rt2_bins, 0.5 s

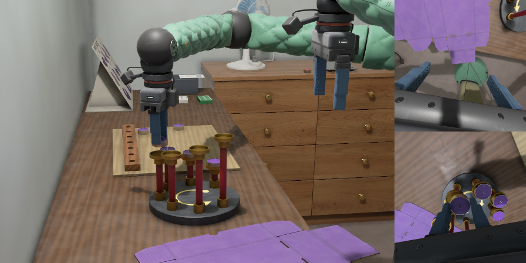R 834 49 178, -1 0 -100, -34 -94 1, 36. L 518 294 324, 0 0 -100, 0 -100 0, 110. Base. Camera 842 1271 548, -8 -96 -28, -100 8 0

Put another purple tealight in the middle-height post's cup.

0 129 136 124 128 127 127 189 128 127 128 128 128 128 0 128 128 128
